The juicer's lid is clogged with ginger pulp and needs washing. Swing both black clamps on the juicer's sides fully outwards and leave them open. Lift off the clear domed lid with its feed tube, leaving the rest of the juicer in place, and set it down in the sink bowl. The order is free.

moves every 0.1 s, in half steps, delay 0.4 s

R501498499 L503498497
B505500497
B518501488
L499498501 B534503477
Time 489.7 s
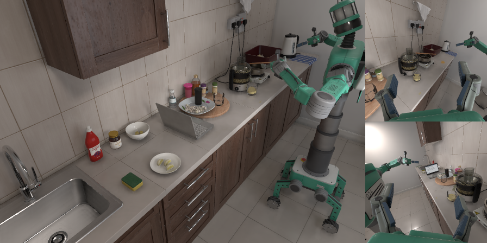C533 R724650740419507442450543575116e847674761 L634646643509514599594467496116e648648507

B546504469
B551504467
B549503468
B538502475
B522501485
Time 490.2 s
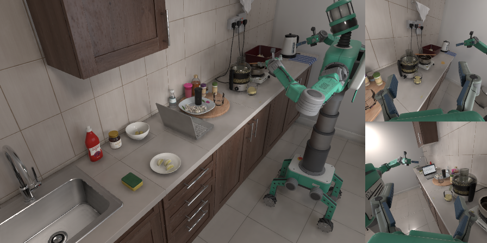C533 R721650745416507446454542578116e845674761 L628645652514514598594467492116e637648514

hold
hold
hold
hold
hold
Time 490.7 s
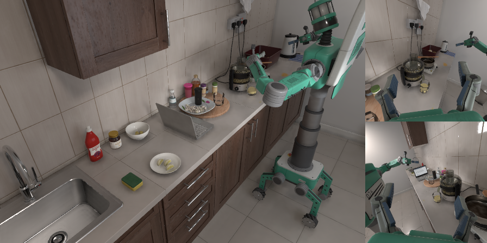C533 R712650758412507453461543581116e838674763 L611646674523514596593466483116e608648537

hold
hold
R503496495
hold
hold
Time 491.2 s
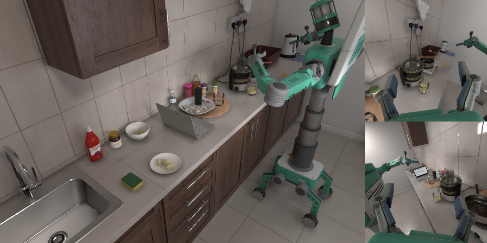C533 R713650758412507454461543581116e838674762 L612646673522514596593467483116e608648537

R472514505508496496494 L486516520495508507494
R443530512516492491500 L474534541491518513500
R423540519522490489489 L464546558489524519489
R418546523522490489500 L461550566488526521500e445452589
R416546519524490487495 L464548565488528521495e446464599
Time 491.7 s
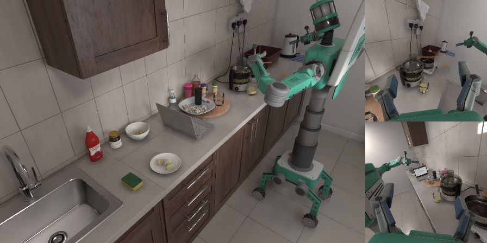C533 R713650758412507453460542582116e838674762 L612646673523514596593467483116e608648537

R416546519526490487500 L464550562488528521500
R414548518526490487495 L461552563490526522495
R413548520525490488500 L461552563488526521500
R413546520525488488495 L461552563487526522495
R416546519525488488500 L461550563487526522500
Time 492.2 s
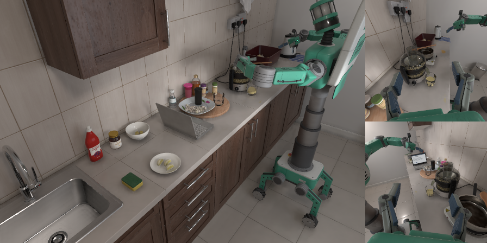C533 R692662763419526448456530585100e823650781 L603659690541530586591480464100e595632557

R416546519525490488495 L461550563487526522495
R416546519525490488500e376470514 L463550564487526522500
R414546518526490487495e373478507 L463550564487526522495
R416546519525490486500 L461552563488526521500
R415544521525490488496 L458550563490526522495
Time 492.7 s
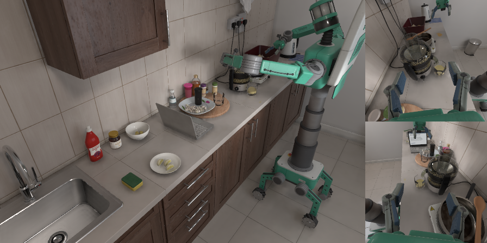C533 R667677770429549449449515584085e786625794 L591675709554550568581493441085e586627593

R415544521525490488500 L458550563488526524500
R434534515520492492500 L470538550490520518500
R468514504511496495500 L488516524496510509500
R497500498
L506492492500498503500
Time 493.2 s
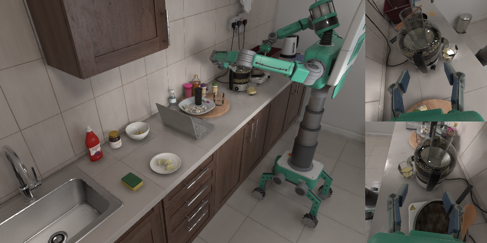C533 R643690776442568455441502580076e754621793 L579690727557567547564499423075e589633628

hold
L500498497
hold
hold
L503496495
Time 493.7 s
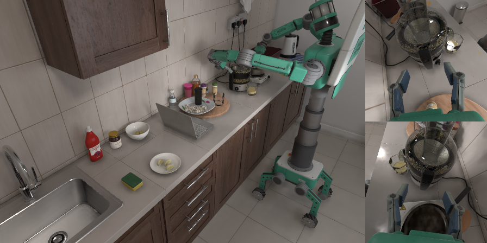C533 R639692777444571457439500579075e748620791 L578692730556571543560500420075e591635635

R502494497 L503494492
hold
hold
hold
R486518485500500500492 L519518511500500500492e503526517
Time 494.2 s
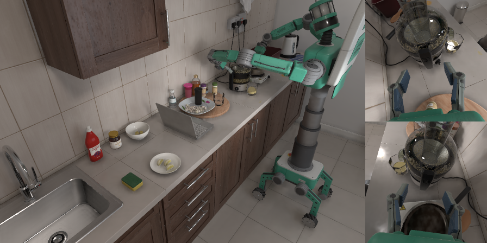C533 R639692777444571457439500579075e748620791 L578692730556571543561500420075e591635635

R469538474500498500486 L536538522500498500486
R462546471 L542548527
R466538476500498500483 L536540525500498500483
R474532477 L533532518
R482522480 L525520513
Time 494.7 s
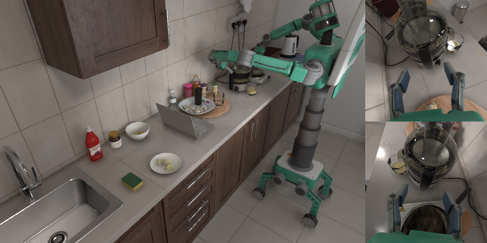C533 R637695775444571457439500579075e747621791 L580694731556571543561500421075e591636635

R492510487 L514510505
hold
R501498498
R501498498500500500460 L502496497500500500460
R501496498500500500460 L501496498500500500460
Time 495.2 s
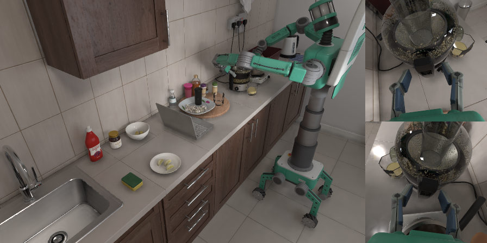C533 R629704770445571456438500578059e736627790 L588704737556571543562500421059e592640638

R501496498500500500460 L501496498500500500460
L503496500500500500490
L503496500500500500490
R504498498500500500460 L501496498500500500490
R502496501502502501490
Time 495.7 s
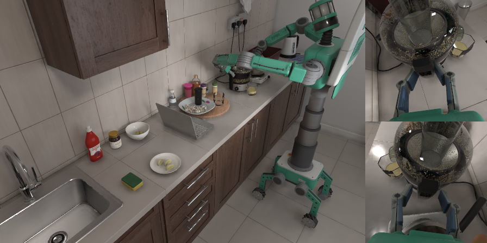C533 R629704770445571456438500578059e736627789 L588704737556571543562500421036e592641639

R502496501502502501490
R502496501502502501490
R503496502 L497498493
R507496505 L491498489
L483500483
R508498506 L473502476
L461506465
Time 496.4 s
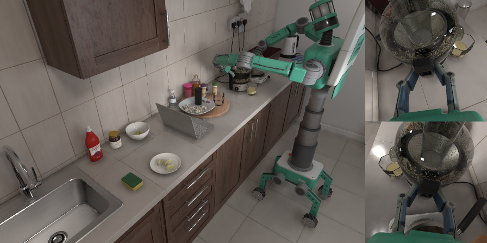C533 R629704769445571456438501578036e736627789 L588704737556571543562500421036e592641639

R508498506 L448510456
R507496507 L459516464
R513498509 L469514471
R520500517e513514509 L483508483
R528502522e519514511
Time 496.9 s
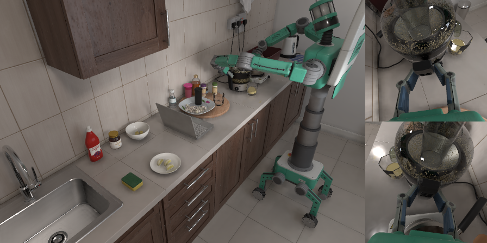C533 R629704769445570456438501578036e736628790 L582706732557570543561499421037e591643637

R543506533e528508512
R542510534 L500500497
R535510527501500498500
R528510522 L501498498
R517506514
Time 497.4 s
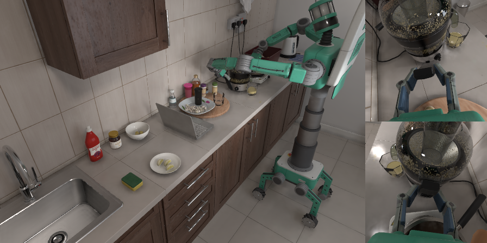C533 R634705773444570456438500579036e741629792 L578707729557570544561500421036e590645636

hold
hold
R503498502501500498524 L500498497499500502524
hold
hold
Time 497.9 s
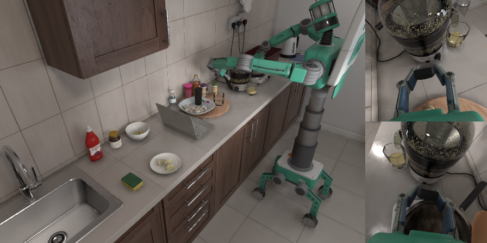C533 R639707777444570456438500579036e746631794 L578707729557570543561500421036e590644636

hold
hold
hold
R502480497 L505474496
R502450497 L505434496
R502426497 L510404500500494500500e501454488
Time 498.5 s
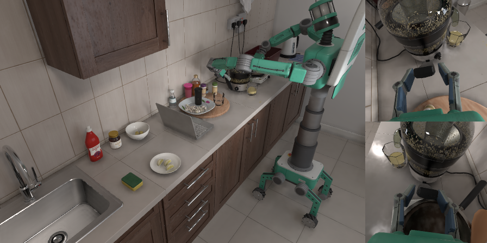C533 R640708778444570456438500579060e746631794 L577708729556571543561500421060e590644636

R506420495500502500500 L519396504500488500500e503444478
R513422495500504500500 L530410509499478502516e502440472
R521426495500508500500 L539428515499472502500
R534432497499514502500 L545448516499466502525
R547440496499518502500 L546462518499464502500
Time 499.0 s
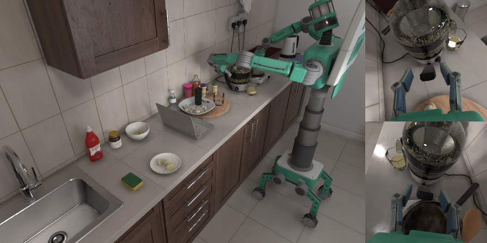C533 R640699778444571456438500579060e748625793 L578697730555571544563500422060e590637633

R558448494500522503505 L546468518499466502528
R563456493500524503500e567458484 L545470519499466502500
R565464494499524502500e567462481 L545472519497464500504
R567468495499524502500e564460474 L545472519497464500500
R566470493500526500500e560454466 L546472518499466502504
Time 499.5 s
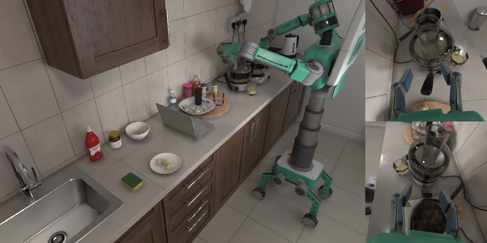C533 R646681777440570462446500584060e759612790 L587680734541572556581500441069e592619624

R566470493500526500500e557452460 L545472516499466502500
R566468493499526502500 L545472516499466502503
R566468493499524502500 L545474516499466502500
R551474494500520500500 L534478511499472502500
R523486494 L515488503499486502500
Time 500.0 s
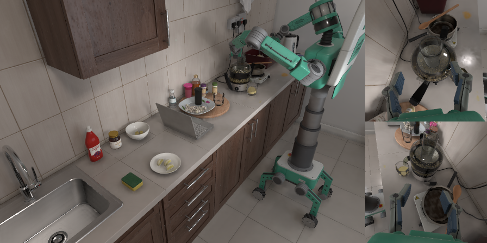C533 R664672776431568477467499594065e779599783 L599673740521574564595500470097e602601626

hold
R492500497
L495498497
hold
hold
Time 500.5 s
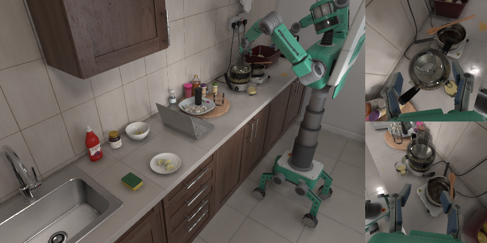C533 R678666775427567489485500599065e791589771 L609668743503575567600501495100e620586634

R505494493 L505494496
L503494495
hold
R501496496 L501496496
hold
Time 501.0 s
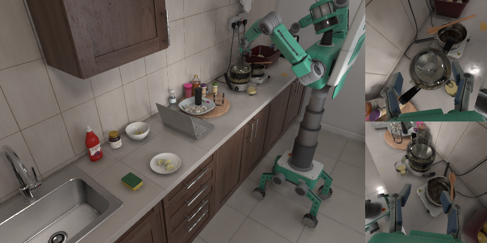C533 R677666775427568489485500599065e791589771 L608668743503575567600501494100e619586633

L501498498500500500496
L500510510
L499530529501500498491
L499544540
L499546540501500498486
L500536534
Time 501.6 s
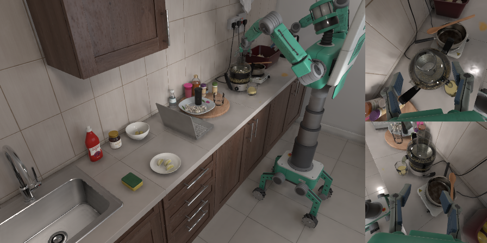C533 R677666775427568489485500599065e791588771 L609668743503575566600501494100e620585633

L502528526
L502516514
hold
hold
L499496494500500500460
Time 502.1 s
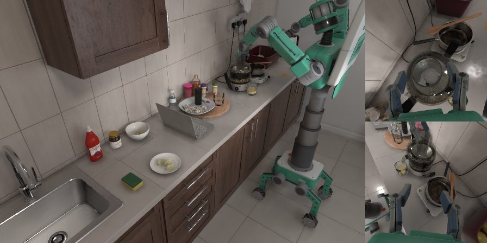C533 R677666775427568489485500599065e791588771 L608679754504575567600500494086e618595646

L501496496500500500460
L501498496500500500460
L501498496500500500460
L500498497500500500460
L500498497500500500490
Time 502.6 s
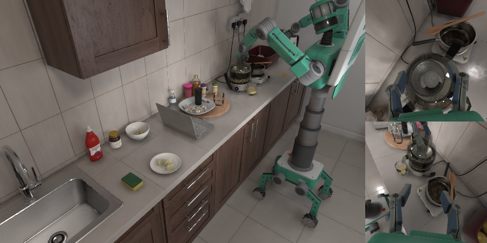C533 R677666775427568489485500599065e791588771 L609680756504574567600500494086e618596646

L500496497500500500490
L500482497500500500490
L500456497
L501424496
L502398494
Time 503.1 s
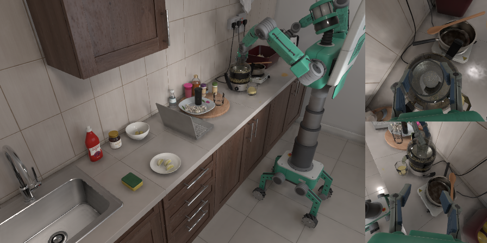C533 R677666775427568489485500599065e791588771 L609680756504574567600500494062e618596647

L495394479
L486404456502498501500e504464449
L473432430502496501500
L463466406501496498500
L458490395500496497500
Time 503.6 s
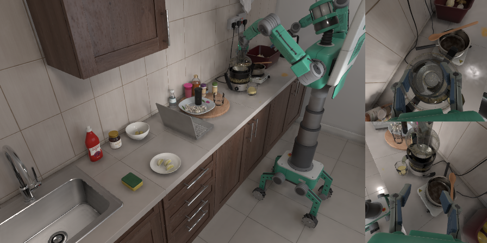C533 R677666775427568489485500599065e791588771 L608662754504575566600500494062e623587641

L458498393500494500500
L459498394499494502500
L461498395498494499500
L461496395498494499500e483502415
L458498395
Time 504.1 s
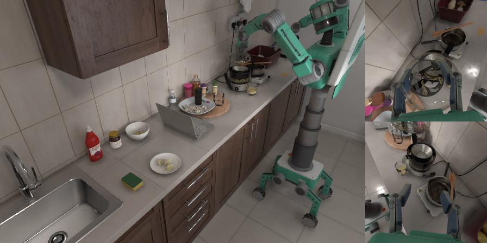C533 R677666775427568489485500599065e791588771 L600653734502574567600499498062e620581623

L458498395499496502500
L459498394500494500500
L459498394500494500500
L460498394498494499500e499520414
L459498394497494500500e503522415
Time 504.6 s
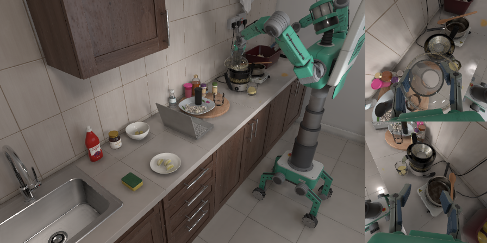C533 R677666775427568489485500599065e791589771 L589653707499574567600500503062e617579599

L458498395499494502500
L467498411500496500500e489554412
L476498432498496499500e462592408
L478498448e454608419
L476496454499496502500e461606434
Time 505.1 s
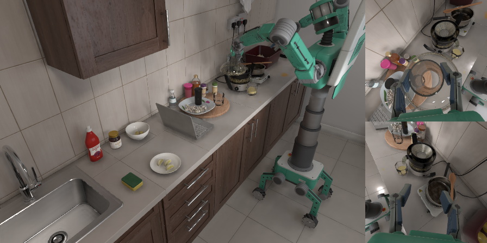C533 R677666775427568489485500599065e791589771 L578653680495574567600500508062e618583574

L481496457e472592449
L491496472500498500500e485556473
L500496490500498500500e495516494
hold
hold
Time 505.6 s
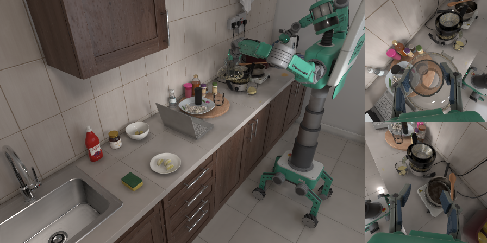C533 R677666774427568489485500599065e791589771 L571653664493574566599500511062e611605551

hold
hold
L504496501
L503498502
hold
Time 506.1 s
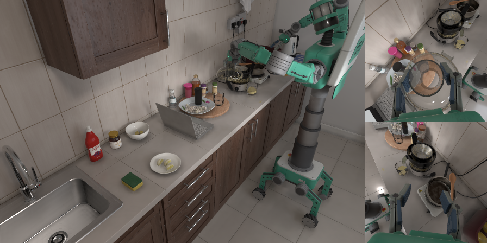C533 R677666775427568489485500599065e791589771 L570653661492574566599500512062e609612548

L504496501
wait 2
E505500
E525501
E557501
E591502
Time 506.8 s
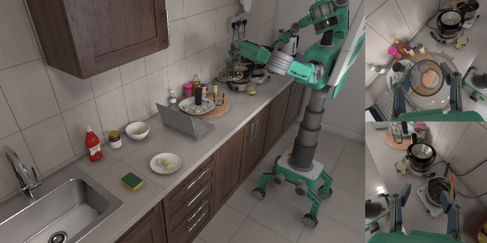C533 R677666774427568489485500599065e791589771 L571654662492574566599500512062e609612548

E616503
E626503
E618503
E594502
E559501
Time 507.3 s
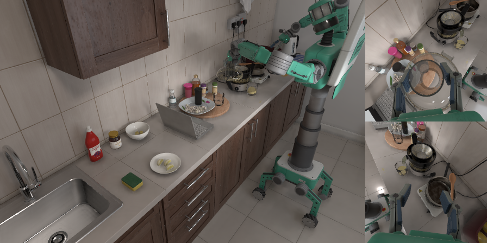C533 R677666774427568489485500599065e791589771 L571654662492574566599500512062e609612548

hold
hold
hold
hold
hold
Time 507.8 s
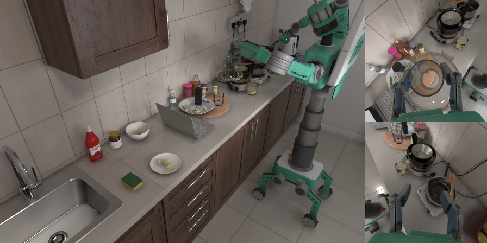C533 R677666774427568489485500599065e791589771 L570654662492574566599500512062e609612548

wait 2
B500502500
B500506500
B500511500
B499515500
B499520500
B499524500
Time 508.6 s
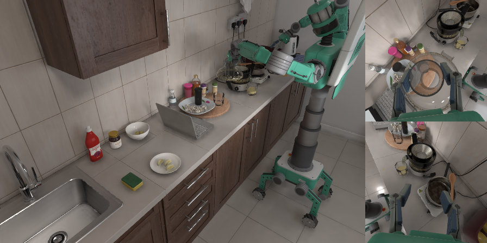C533 R677666774427568489485500599065e791589771 L570653662492574566599500512062e609612548

B499528500
B499532500
B499536500
B499540500
B499543500
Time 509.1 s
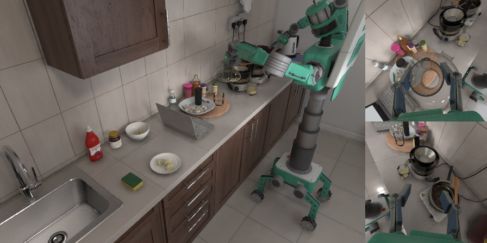C533 R671666767427568489485500599065e785588764 L565653654492574566599500512062e604612541

B499547500
B498550501
B498554501
B498557500
B498560500
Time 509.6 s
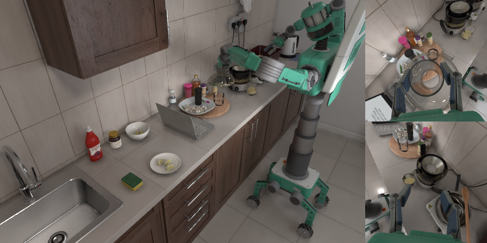C533 R658666751427568489485500599065e772588749 L551653638492574566599500512062e591612526

B498563500
B498566500
B498568500
B498569501
B498571501
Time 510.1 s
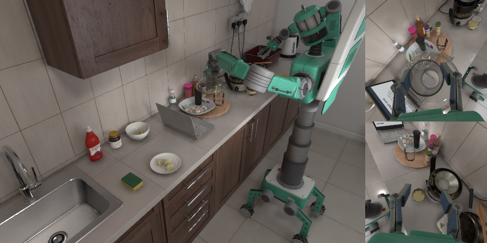C533 R638666728427568489485500599065e754588727 L532653615492574566599500512062e573612503

B498573500
B497575500
B497576500
B498577500
B498577500
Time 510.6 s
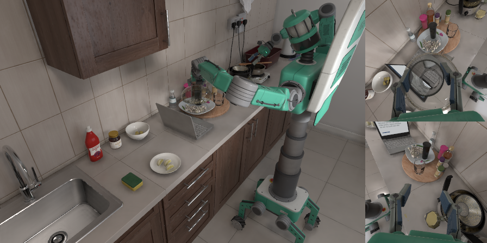C533 R612666696427568489485500599065e726589693 L506653583492574566599500512062e545612469

B497577501
B497577501
B498577500
B498577500
B498577500
